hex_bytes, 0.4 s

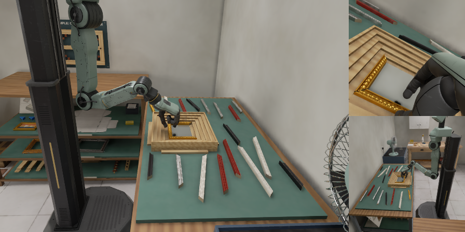R -2 546 1139, 3 99 16, 100 -3 1, 13, tips 20 33 148, 20 79 150, 9 52 85, -13 48 79. Base. Camera 614, 1 40 92, 100 -4 0

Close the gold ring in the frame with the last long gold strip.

B0E7CA6E181E78077DE318008008008008008007F47FD81E800800800800800800
